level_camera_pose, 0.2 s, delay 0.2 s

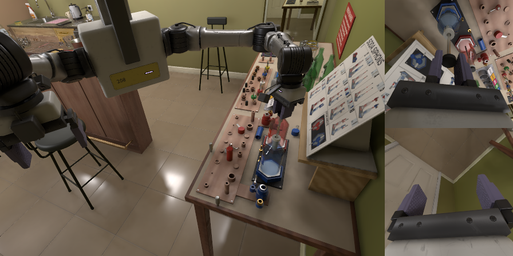R -301 266 287, 0 100 0, 90 0 44, 94. L 252 429 554, 0 100 0, -36 0 93, 25. Base. Camera 751, -7 65 76, 99 10 0
R425567322500600500590500544094 L563607389500600500464500593025 B500500500

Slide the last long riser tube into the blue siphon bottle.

L563622388500600500464500593023
